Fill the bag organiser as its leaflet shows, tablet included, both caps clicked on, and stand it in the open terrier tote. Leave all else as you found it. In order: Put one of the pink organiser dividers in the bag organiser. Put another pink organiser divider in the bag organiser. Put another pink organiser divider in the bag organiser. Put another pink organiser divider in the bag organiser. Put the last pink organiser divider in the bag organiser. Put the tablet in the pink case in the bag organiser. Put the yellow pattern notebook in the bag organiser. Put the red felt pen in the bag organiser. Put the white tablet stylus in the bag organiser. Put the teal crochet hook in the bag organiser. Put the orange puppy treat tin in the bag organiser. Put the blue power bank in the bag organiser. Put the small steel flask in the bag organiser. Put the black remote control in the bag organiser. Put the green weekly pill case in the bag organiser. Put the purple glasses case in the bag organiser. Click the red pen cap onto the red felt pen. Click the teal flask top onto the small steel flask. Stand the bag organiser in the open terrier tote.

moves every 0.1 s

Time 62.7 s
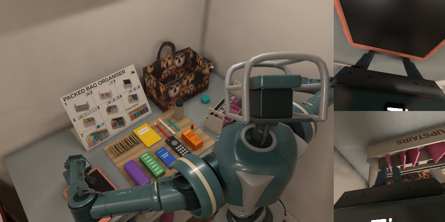C546 R605755516460587531438500421016e674677450 L398776405475594524429500429080e442691332

R498475496497500497500 L516500481
R497470492496500495500 L518500477
R497465489495500493500 L518501476
R496463487494500492500 L516499479
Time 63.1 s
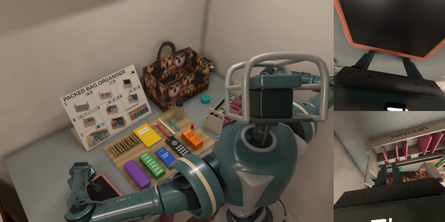C546 R604742512467591525438500421016e675675449 L405776396475594524429500429080e443688323

R495462487494500492500 L510490487
R495463487494500492500 L503478495500499499500
R497468488494500493500 L500466496501495494500
R497474491495500494500 L502460491502490488500
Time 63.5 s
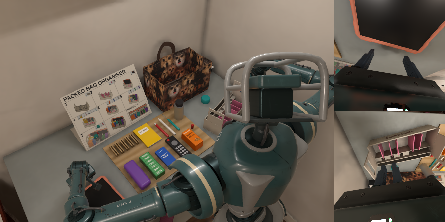C546 R603728507477596517438499421016e674675450 L407765393479595524433504426080e444684316

R498485495 L506467487503481480500
L510479486502474473500
L510490489500470470500
L510495491499469470500
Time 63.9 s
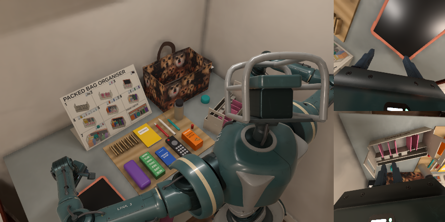C546 R602725506479596516438500421016e673675452 L411757387507597524471525407080e445682313

L511498490497469470500
L510498488496469470500
L509498485495470470500e499501504
L508498481495470470500e499501502
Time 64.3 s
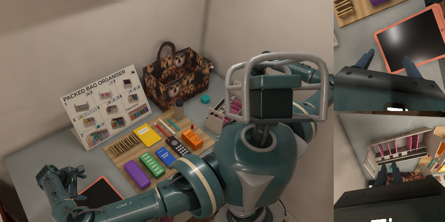C546 R602725506479596516438499421016e673675452 L415757382536589528525520405080e444683315

L506496477495471470500
L506497473494472469500
L506496470494472468500
L506495467494473467500
